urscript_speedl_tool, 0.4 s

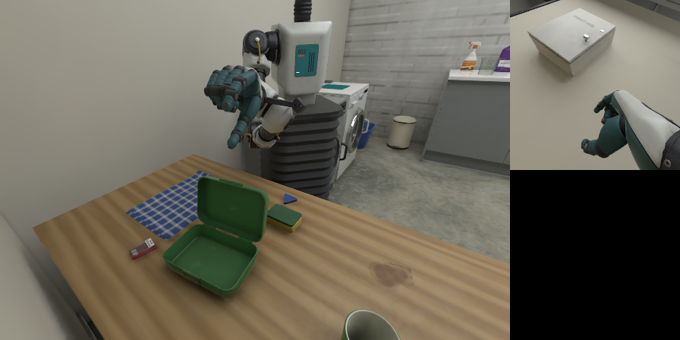R -39 98 319, -28 42 -86, 3 -89 -45, 38, tips 15 11 124, 16 83 125, 6 44 74, -10 40 66, -21 39 59. Camera 486, -2 48 87, 100 4 0

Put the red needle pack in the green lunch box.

speedl(in_tool([-0.045, -0.012, -0.008, -0.26, 0.09, -0.13]), a=5)
rq_move(155)
set_thumb([0.000, 0.000, 0.000])
set_index([0.000, 0.000, 0.000])
set_middle([0.000, 0.000, 0.000])
set_ring([0.000, 0.000, 0.000])
set_little([0.000, 0.000, 0.000])
